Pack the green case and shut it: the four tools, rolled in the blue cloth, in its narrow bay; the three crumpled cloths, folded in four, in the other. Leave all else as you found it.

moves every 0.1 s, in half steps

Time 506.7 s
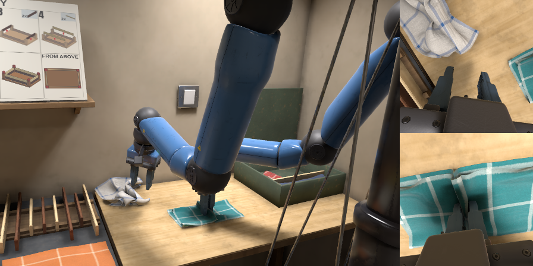C516 R514641497500600500588500547008e586569464 L460619497490598518597514479040e510574421

hold
R502504501500500500500
hold
hold
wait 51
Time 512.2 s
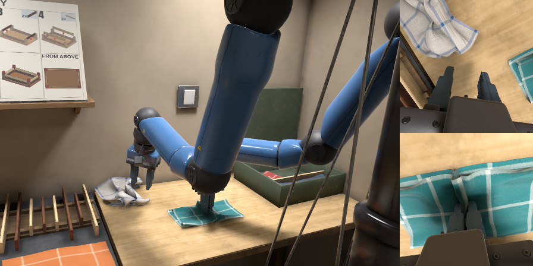C516 R514641497500600499588501547008e586569464 L460619497490598518597514479040e510574421

R503498499
R502490501
R500482500
R500474500
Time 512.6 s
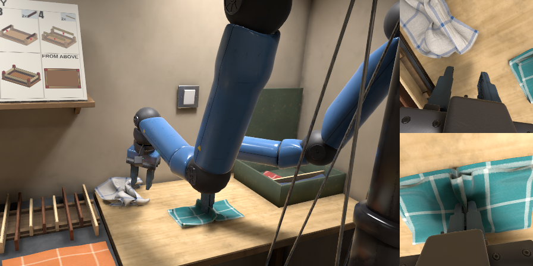C516 R515638497500600499588501547007e586569464 L460619497490598518597514479040e510574421

R501472498
R500474500
R500484500
hold
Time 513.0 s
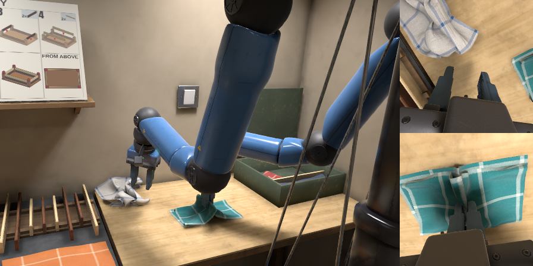C516 R515634497500600499588500547007e587569464 L460619497490598518597514479040e510574421

hold
R500492500
R499484502
R501478503499500502500
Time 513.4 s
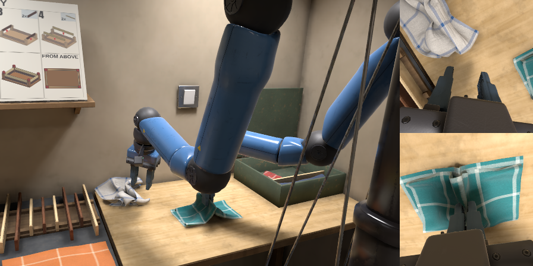C516 R515632498500600499588501547007e587569464 L460619497490598518597514479040e510574421

R503472503
R503470503501500503500
R501470503501500503500
R503470503499500502500
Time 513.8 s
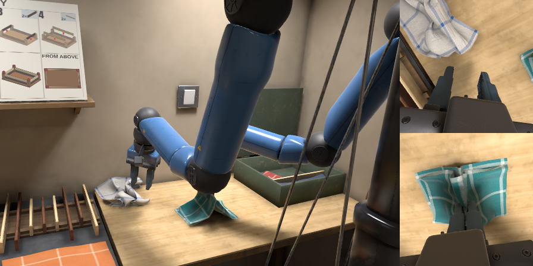C516 R515625498497600499588503547007e588570464 L460619497490598518597514479040e510574421

R503472503499500502500
R503476503
R501482503499500502500
hold
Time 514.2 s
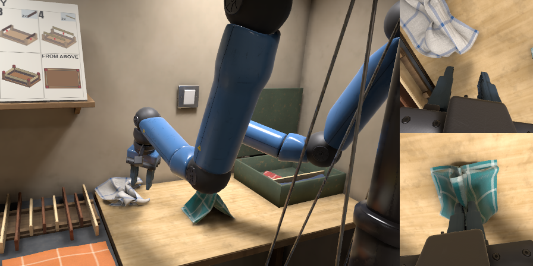C516 R516620499496600499588504547007e589570464 L460619497490598518597514479040e510574421

R500498500
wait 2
R506484507503506503500
R512466513506512507500
R520452521509516510500
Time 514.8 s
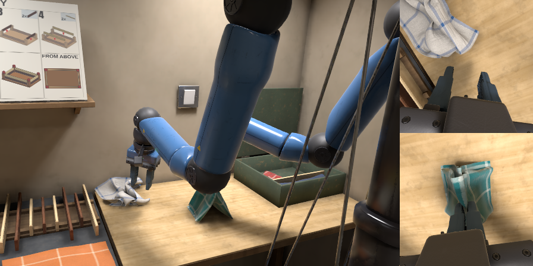C516 R517617501493600501590505543007e591571464 L460619497490598518597514479040e510574421

R526442527510520513500
R529442531511520515500
R528448533511520515500
R528456533510522513500
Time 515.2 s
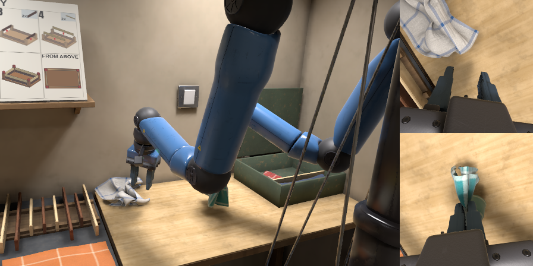C516 R523604507483598511595513529007e597573462 L460619497490598518597514479040e510574421

R529460535508524512500
R530464538506526511500
R532470539503526510500
R533472541501526507500
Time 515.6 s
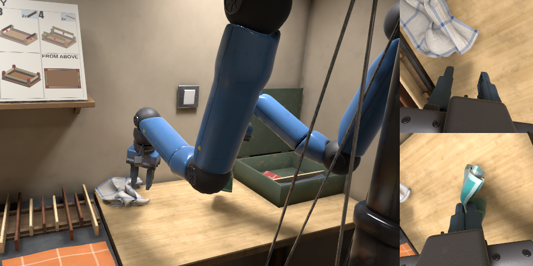C516 R530596516478596519597520511005e601574462 L460619497490598518597514479040e510574421

R533472541503526508495
R532474543503526508500
R534476544503526508500
R536478545503528508500
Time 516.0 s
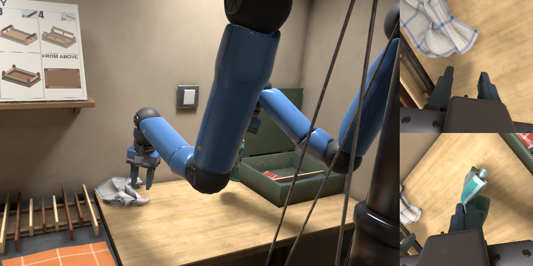C516 R537590525476594526596527492004e603574464 L460619497490598518597514479040e510574421

R540482546503528508500
R542486547503526508500
R542490547501526509500
R544494546501526509500
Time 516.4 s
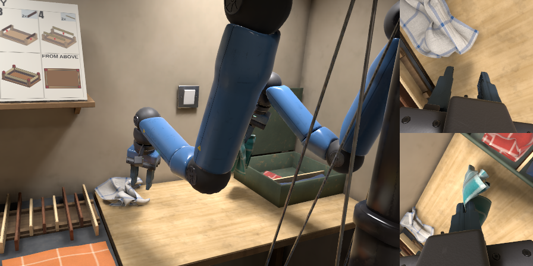C516 R546587536476592532590533472003e605574466 L460619497490598518597514479040e510574421

R547496545501524507500
R551498546500524506500
R554498548500524506500
R558498549500524506500
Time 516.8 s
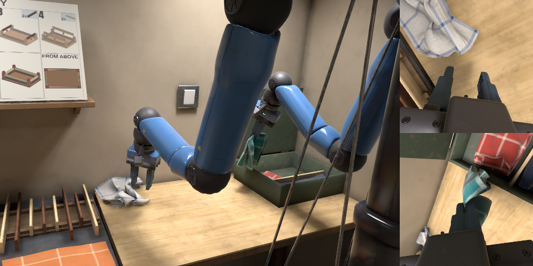C516 R557587546478590536582538456003e608575468 L460619497490598518597514479040e510574421

R558498549500526506500
R558498549498526506500
R560498550500524506500
R561498548500524506500
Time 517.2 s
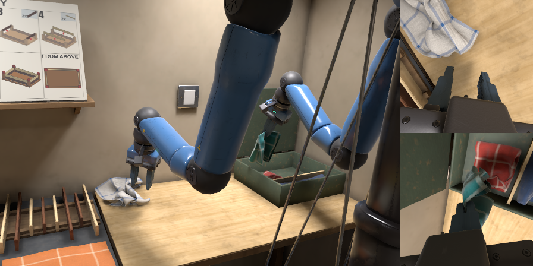C516 R571586557480590539569541441003e611574472 L460619497490598518597514479040e510574421

R559498547499524508500
R559500547499520508500
R559502545498516506500
R558504543496512505500
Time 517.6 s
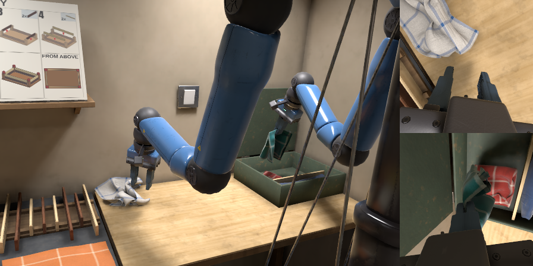C516 R584587568481589541557544430003e613573477 L460619497490598518597514479040e510574421

R556506542496510505500
R556510542496510505500
R556512542498512506500
R556514542498512506500
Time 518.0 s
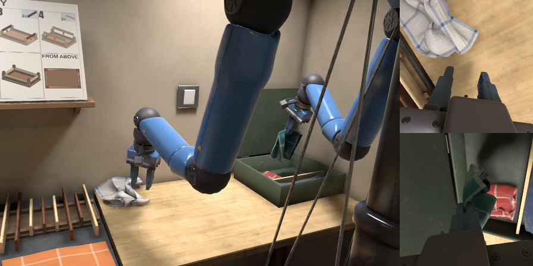C516 R597589578481590539549544425003e617571483 L460619497490598518597514479040e510574421

R557514540496510505500
R548512532496508505500
R535508525499506504500
R518504514
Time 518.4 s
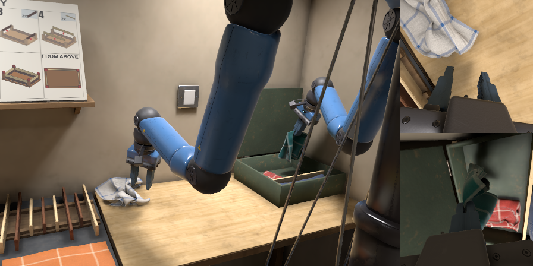C516 R607592585480590538543543421003e621568488 L460619497490598518597514479040e510574421

hold
hold
hold
hold
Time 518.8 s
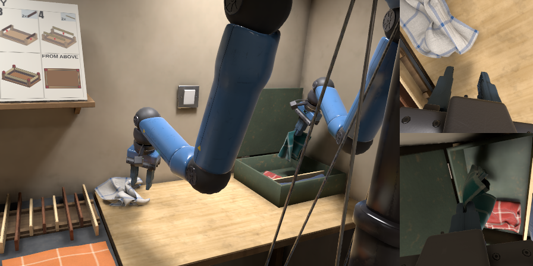C516 R608592586480590539543543421003e621568489 L460619497490598518597514479040e510574421

hold
hold
hold
hold
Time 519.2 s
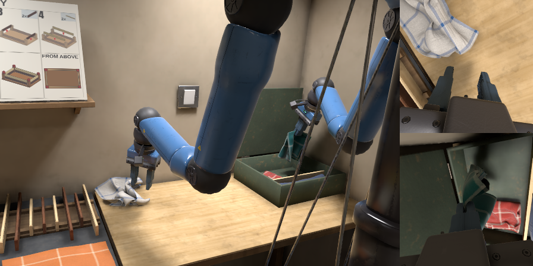C516 R608592586480590539543543421003e621568489 L460619497490598518597514479040e510574421

hold
hold
hold
hold
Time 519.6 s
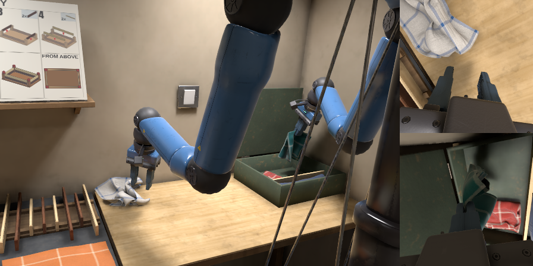C516 R608592586480590539543543421003e621568489 L460619497490598518597514479040e510574421

hold
R498504506
R497508512502502501500
R494514519
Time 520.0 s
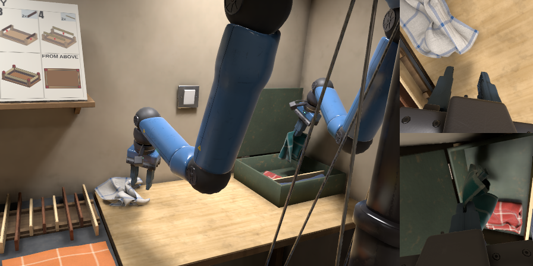C516 R607593587480590539542544421003e621568489 L460619497490598518597514479040e510574421

R493518523503500503500
R493520523
R493522523504500501500
R491522522504500501500
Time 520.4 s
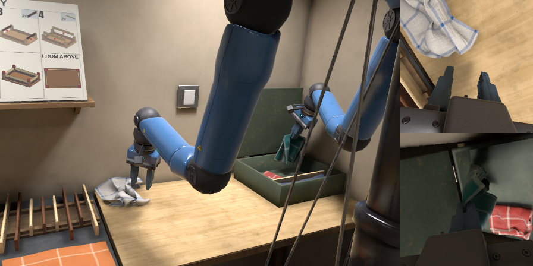C516 R606598592479589541542546422003e620567491 L460619497490598518597514479040e510574421

R490522520504500501500
R491524518
R491526518502500501500
R491524518504500501500
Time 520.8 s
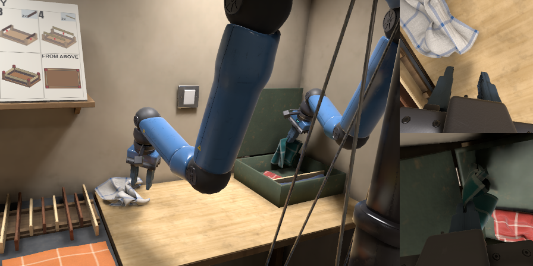C516 R603603597478588542541548422003e620565493 L460619497490598518597514479040e510574421

R493526517
R496528509
R499528504502500501500
R501528498
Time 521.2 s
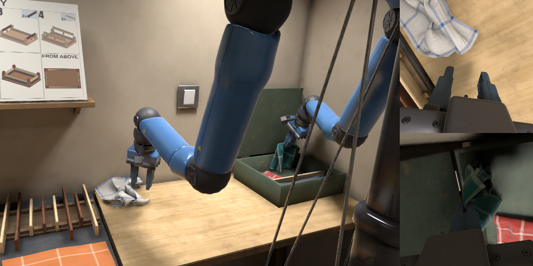C516 R602610599477587544541549423003e619565494 L460619497490598518597514479040e510574421

R503528493
R509518484
R512510475
R514506469
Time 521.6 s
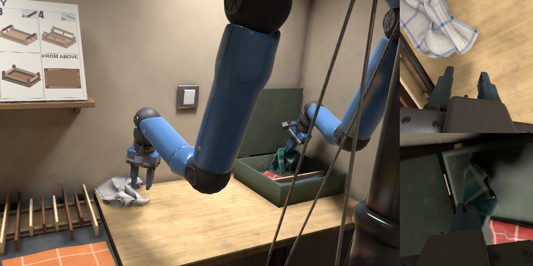C516 R604614596477587544541549423003e620567490 L460619497490598518597514479040e510574421

R516506470
R516506470
R514506471498500499500
R512504477
